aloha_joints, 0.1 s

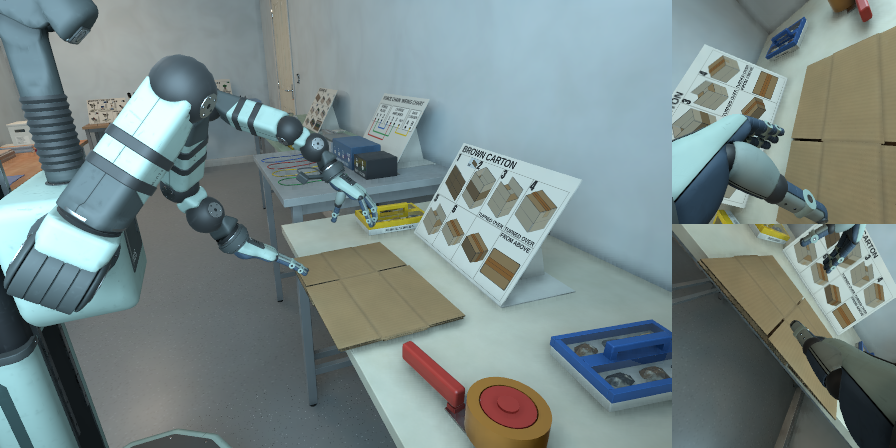R joints 141 -4 62 138 61 10 45, 365 -28 846, 0 -2 -100, 100 -1 0, 23, tips 47 87 63, 22 117 86, 4 129 86, -15 121 82. L joints 129 16 40 83 20 -22 -48, 605 64 914, -1 -1 -100, -76 66 0, 81, tips 13 10 103, 18 -89 104, 3 -90 105, -11 -90 102. Torso joints 605. Base. Camera 277 -795 1282, 29 88 -38, 94 -33 -5
[2.257, 0.281, 0.698, 1.446, 0.349, -0.382, -0.842, 1.00, 0.013, 0.010, 0.103, 0.018, -0.089, 0.104, 0.003, -0.090, 0.105, -0.011, -0.090, 0.102, 2.455, -0.070, 1.084, 2.404, 1.062, 0.175, 0.793, 0.29, 0.047, 0.087, 0.063, 0.022, 0.117, 0.086, 0.004, 0.129, 0.086, -0.015, 0.121, 0.082, 0.605, 0.000, 0.000, 0.000]

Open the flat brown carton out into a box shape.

[2.192, 0.234, 0.692, 1.326, 0.307, -0.449, -0.895, 1.00, 0.013, 0.010, 0.103, 0.018, -0.089, 0.104, 0.003, -0.090, 0.105, -0.011, -0.090, 0.102, 2.437, -0.199, 1.117, 2.400, 1.084, 0.179, 0.922, 0.29, 0.047, 0.087, 0.063, 0.022, 0.119, 0.083, 0.004, 0.129, 0.086, -0.015, 0.121, 0.083, 0.605, 0.000, 0.000, 0.000]
